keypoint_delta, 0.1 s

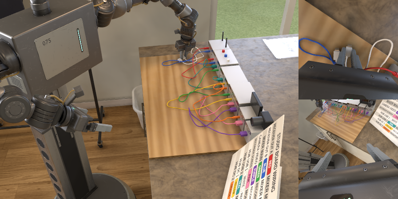R -209 670 764, 51 66 55, 73 0 -68, 110. L 149 1000 1684, -10 97 22, 92 0 39, 17. Base. Camera 1028, -4 62 79, 100 6 0

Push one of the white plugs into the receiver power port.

R500500500 L501478499497499498507499504 B500500500
